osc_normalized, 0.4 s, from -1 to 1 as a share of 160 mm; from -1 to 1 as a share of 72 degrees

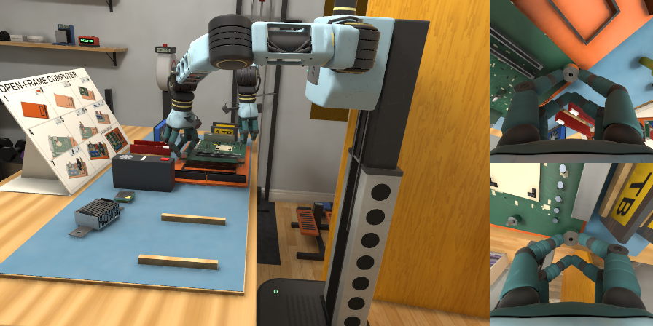R 298 -147 54, -9 -3 -100, 26 -97 1, 16, tips 17 -16 130, 19 16 130, -19 5 127, -19 -4 127. L 506 40 54, 7 -7 -100, 72 70 0, 16, tips 20 16 129, 19 -17 131, -19 -5 126, -19 5 126. Base. Camera 289 1030 396, 1 -94 -35, -100 -4 6

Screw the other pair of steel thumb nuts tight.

[-0.002, 0.017, 0.005, 0.005, -0.003, -0.115, 0.98, 0.000, 0.000, 0.000, 0.000, 0.000, 0.000, 0.000, 0.000, 0.000, 0.000, 0.000, 0.000, 0.000, 0.000, 0.000, 0.000, 0.000, 0.000, 0.99, 0.000, 0.000, 0.000, 0.000, 0.000, 0.000, 0.000, 0.000, 0.000, 0.000, 0.000, 0.000, 0.000, 0.000, 0.000]
